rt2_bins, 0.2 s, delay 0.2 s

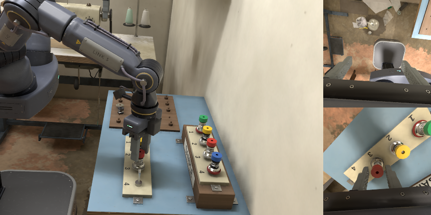R 493 -513 919, 0 0 -100, 61 80 0, 36. L 356 206 1124, 0 0 -100, 0 -100 0, 110. Base. Camera 430 -1270 1451, 13 88 -46, 99 -9 11

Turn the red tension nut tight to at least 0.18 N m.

0 128 128 128 128 128 127 171 128 128 128 128 128 128 0 128 128 128
